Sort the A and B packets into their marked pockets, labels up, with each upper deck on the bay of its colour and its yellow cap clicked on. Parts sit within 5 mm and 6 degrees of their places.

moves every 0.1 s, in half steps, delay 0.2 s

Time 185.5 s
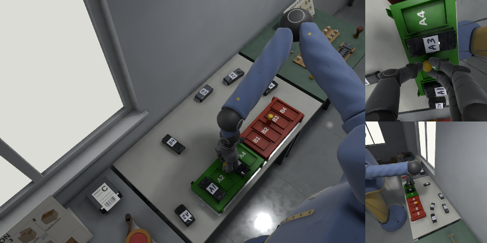C557 R532823397500600500549500413011t500482676i515516678m485515677e595697472

hold
hold
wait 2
R500502497
R500506497
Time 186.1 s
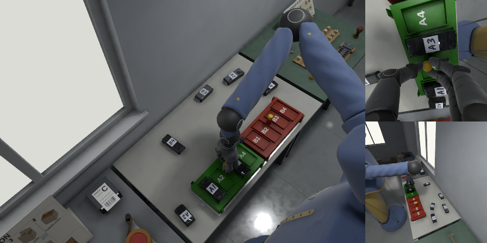C557 R532823397500600500549500413010t500482676i515515678m485515677e595697472

R500510497
R500514497
R500516497
R500518497t500518492i500485494m500487495
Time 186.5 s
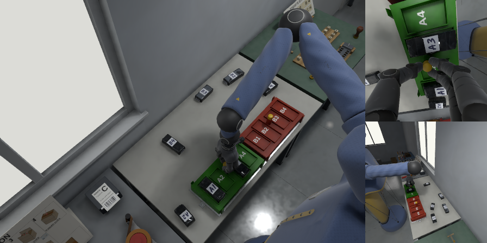C557 R532824397500600500549500413010t500482676i515515677m485515677e595697472

R501512499
R501506499t500514494i500488496m500490496
R501502499t500505499i500496499m500496499
R501502499500500500500t500499500i500501500m500501500
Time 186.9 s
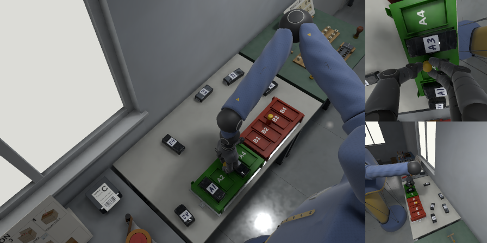C557 R532824397500600500549500413010t500483675i515515677m485515677e595698472

R500502497t500498500i500501500m500501500
Rt500497500i500502500m500503500
Rt500496500i500504500m500504500
Rt500491500i500509500m500510501
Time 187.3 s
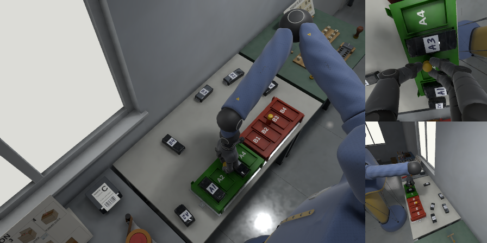C557 R532824396500600500549500413014t500480676i515517677m485516677e595698473

Rt500494500i500510500m500511501
Rt500496501i500506501m500507501
Rt500498500i500503500
R500488497t500490500i500509500m500509500
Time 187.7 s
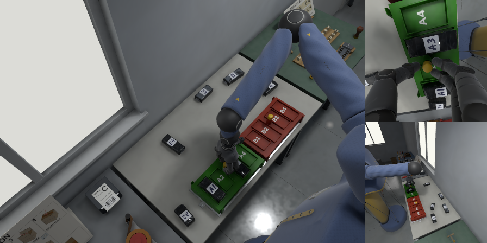C557 R532824397500600500549500413029t500473676i515525678m485525678e595698473

R500474497t500482500i500517500m500517500
R499464496500494500500t500476500i500524500m500524500
R494462492500488500500t500473500i500527500m500527500e501454493
R484470482500472500500i500520500m500520500e474432477
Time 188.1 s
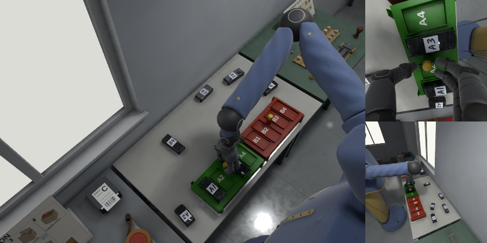C557 R532822397500600500549500413048t500464676i515535678m485535678e595696473

R473480470501452499500t500489500e458448475
R466490463501436499500e450480476
R462498459500426500500e449492475
R457502458500420500500e445496473
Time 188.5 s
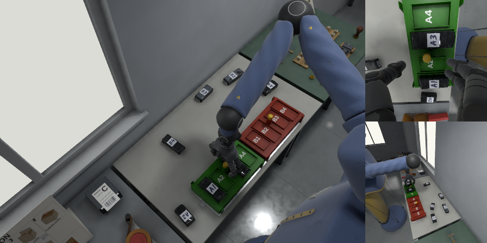C557 R529816393500600500567500426100t500438676i515561678m485561678e589685468

R459506456500418500500e443500472
R457506455500418500500e443498469
R459508453500420500500e445500468
R460510455500420500500e448500468
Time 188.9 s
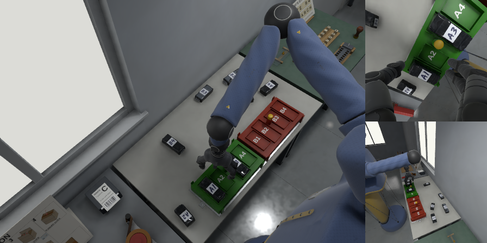C557 R519816384500600501599500484102t500437677i515562678m485562678e572682459

R459510456500418500500
R459510456500420500500
R459512456500420500500e456524476
R459514456499418501500e456524470
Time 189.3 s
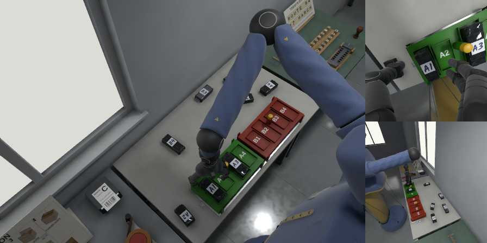C557 R511819375501600501593499538102t500437677i515562678m485562678e562682453

R459514456499420501500
R457512455500418500500
R459514456500418500500
R459516456500420500500
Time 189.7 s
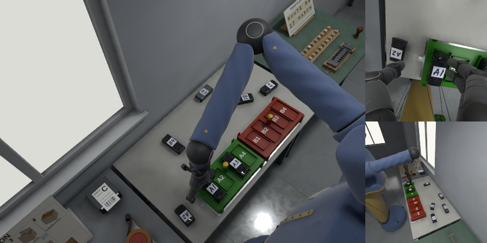C557 R500822365500600500546500589102t500437677i515562678m485562678e548684442

R459520456500418500500e455496455
R459522456500418500500e455496452
R459526456499422501500e456502451
R465530462499432501500
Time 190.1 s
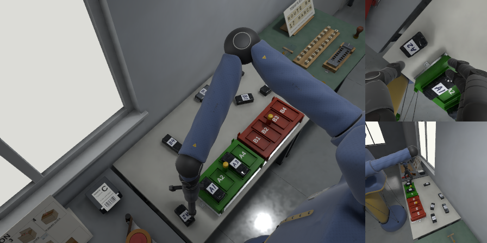C557 R491827356501600501485499599102t500437677i515562678m485562678e537684431

R473532470500444500500
R483530480500464500500
R491524489499482501500
R499514496500494503500
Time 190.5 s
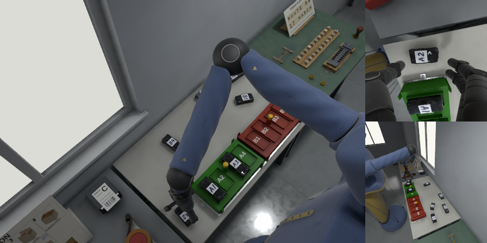C557 R484834349501600500441500581102t500437677i515562678m485562678e529686422

hold
hold
hold
hold
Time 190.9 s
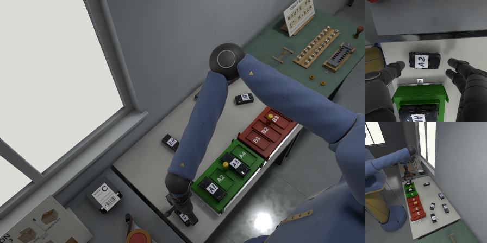C557 R483837348500600500437499578102t500437677i515562678m485562678e529687422

hold
hold
R501498499
R503500500
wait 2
R501506496
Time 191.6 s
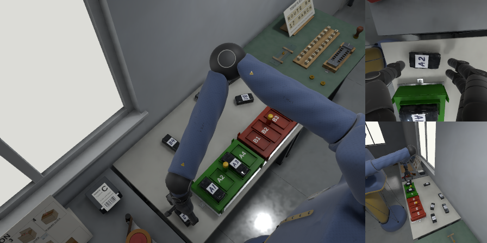C557 R484837348500600500437499578102t500437677i515562678m485562678e529687422

R504514493
R504524493500502497500
R503528494
R501528496
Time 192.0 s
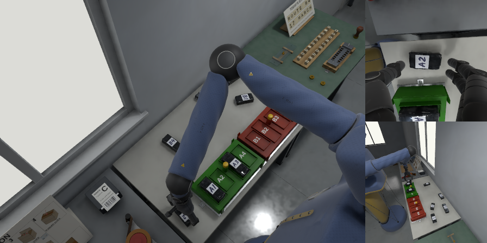C557 R484839348500600500437500578102t500437677i515562678m485562678e529688422

R501526499t500507500i500496500m500496500
R501520499t500508500i500488500m500489500
R501514499t500506500m500489500
R501506499t500497500i500500499m500500499
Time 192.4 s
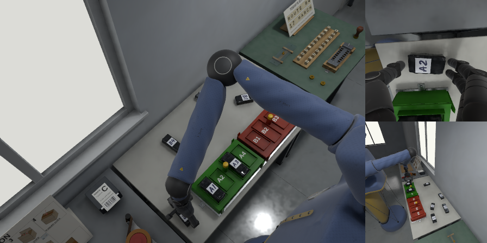C557 R484846347501600500438500578097t500440677i515560678m485560678e527695421

R501504499t500501500i500501500m500500499
Rt500507500i500498500m500498500
Rt500510500i500493500m500493500
R501488499
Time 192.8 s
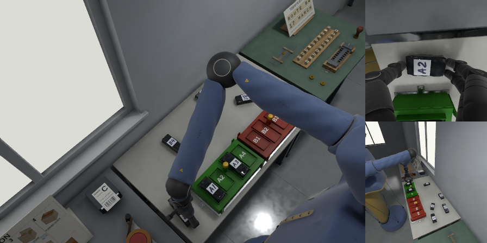C557 R484848347501600500438500578094t500440677i515557678m485557678e526696421

R501470499500502500500t500510500i500490500m500490500
R506442503500512500500i500490500m500490500
R513422507500522500500t500511500
R520422514500536500500
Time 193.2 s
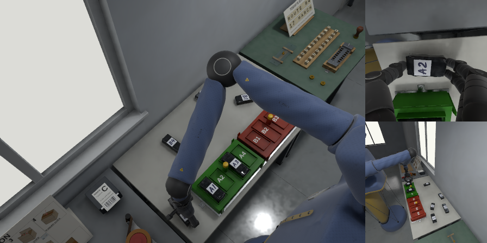C557 R484845347501600500438500579091t500442677i515555678m485556678e527694421

R526434520500550500500
R531446525500564500500
R537456531501574499500e544486547
R538468532501578499500e543494545
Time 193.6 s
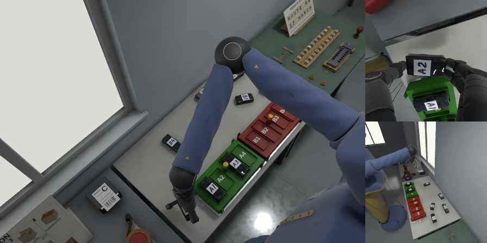C557 R489828351500600500468500595090t500442677i515555678m485555678e537684431

R538476530500578500500e544506547
R541484530500578500500e545512548
R540488531501578499500e541510541
R537490531501580499500e541514541
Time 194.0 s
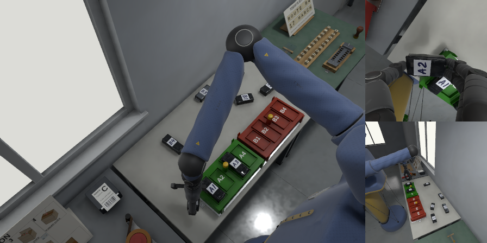C557 R498821359500600500527500596090t500442677i515555678m485555678e547684441

R540494531501580499500e544516544
R540498531501578499500e543514539
R540498531501578499500e545516539
R538498530500580500500e547516535
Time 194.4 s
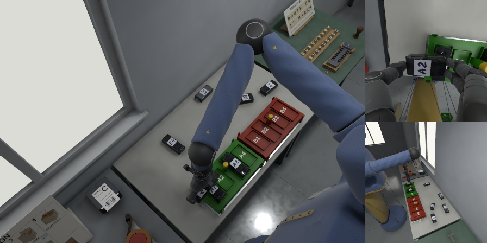C557 R507820366500600500577500564090t500442677i515555678m485555678e556686449

R540498531500580500500
R538500532501578499500
R540502531501578499500
R538502530501580499500e547514530
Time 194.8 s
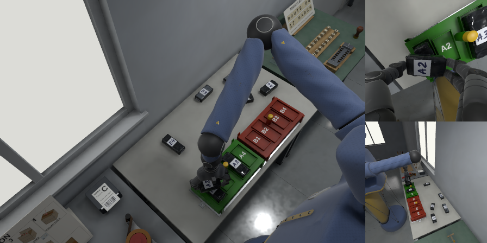C557 R516820374500600499600500508090t500442677i515555678m485555678e567690458

R538504530501578499500e548512531
R533508527503568500500e544516530
R530512521503558500500e537520523
R521518513501540499500e527522518
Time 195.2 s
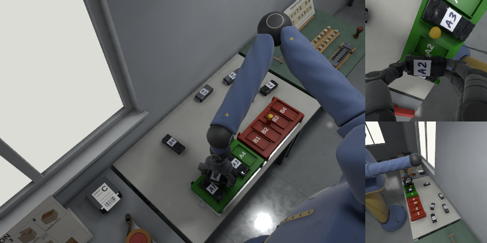C557 R524821381500600500587499451090t500442677i515555678m485555678e576693464

R510522507500522500500e516522510
R503524503500510500500
R501522499
R500510497
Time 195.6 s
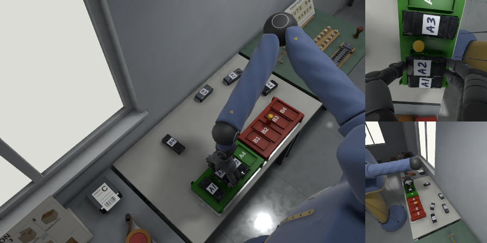C557 R528825384500600500572500431090t500442677i515555678m485555678e579696466

hold
hold
hold
hold
hold
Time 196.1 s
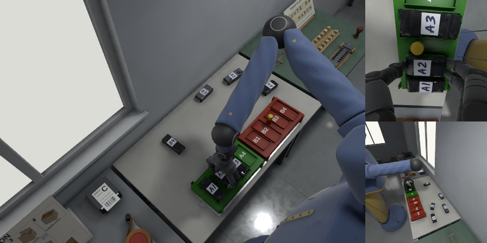C557 R528828384501600500571499430090t500442677i515555678m485555678e579699466

hold
hold
R499498496
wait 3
R500500497
R501502496501502501500
R501506496
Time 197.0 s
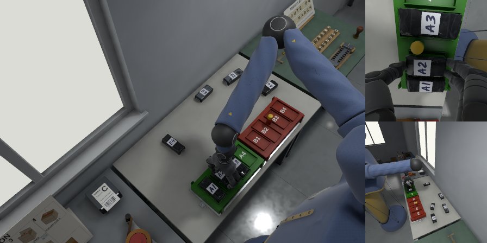C557 R528829384501600500571499430090t500442677i515555678m485555678e579699466

R501508496
R499508496
R499508496
R500508497
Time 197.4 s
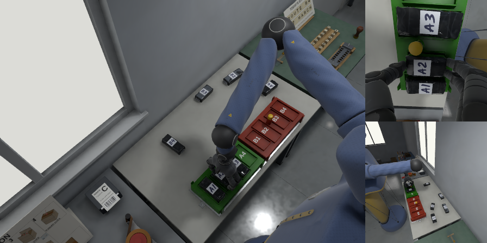C557 R528831384500600500571500429090t500442677i515555678m485555678e578701466

R500508497
R500506497
R500506497
R500506497t500506500i500496500m500496500
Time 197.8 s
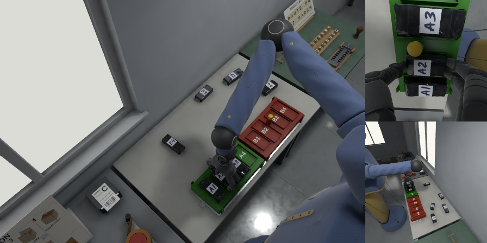C557 R528833384500600500571500429090t500442677i515555678m485555678e578702466

Rt500501500i500499500m500499500
R500498497t500498500i500502500m500502500
Rt500497500i500503500m500503500
hold
hold
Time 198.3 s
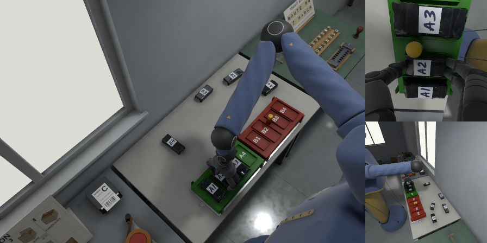C557 R528834384500600500571500429094t500440677i515556678m485556678e578703466

Rt500501500
Rt500501500
Rt500501500i500501500m500501500
R500488497t500491500i500510500m500510500
R499476499t500484500i500518500m500518500
R494458503t500486500i500517500m500517500
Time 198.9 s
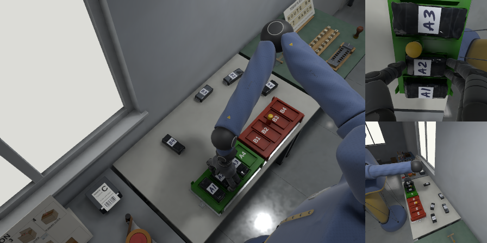C557 R528834384500600500571500429096t500440677i515558678m485558678e578703466

R487440510t500490500
R475438523t500493500
R462450533500498500500
R446466548t500499500e516472501
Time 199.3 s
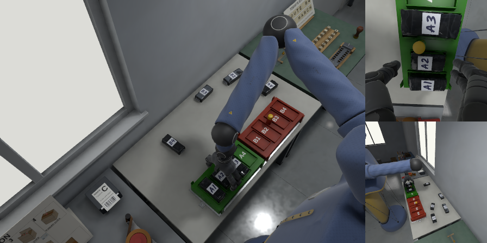C557 R526823386500600500571501429131t500423677i515576678m485576678e581694467

R429480562500498500500e507482499
R420496572500498500500e501498499
R415508577500498500500t500501500e496508499
R415518579501496501500e489514497
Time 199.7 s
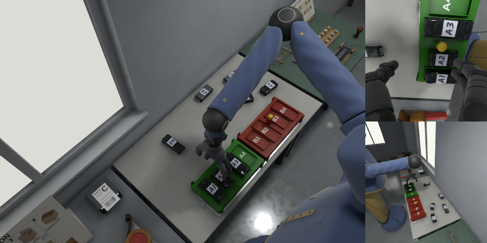C557 R513817398500600500572500430133t500421677i515577678m485577678e583690466

R415524579e480518494
R417528575501498501500
R415530577501498501500
R417536575503498503500
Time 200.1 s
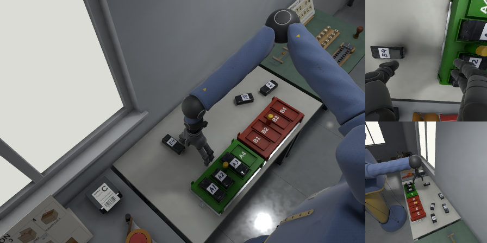C557 R497821414501600499573499432133t500421677i515577678m485577678e580692465

R418538577503496503500e453530479
R429538565e456530479
R444538551e460534480
R463534531
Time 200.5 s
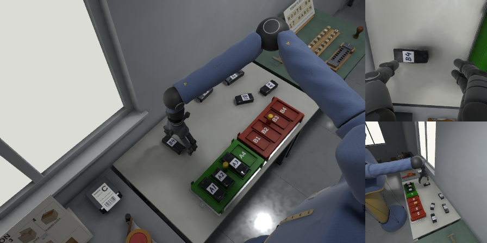C557 R476830434501600499575498434133t500421677i515577678m485577678e569699461

R483524514
R496512501
R499502499
hold
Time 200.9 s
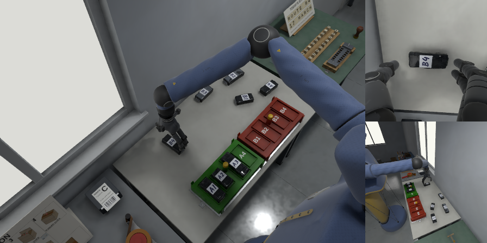C557 R470837440501600499575499434133t500421677i515577678m485577678e565704459

hold
hold
R501500493
R504502490
R504506490
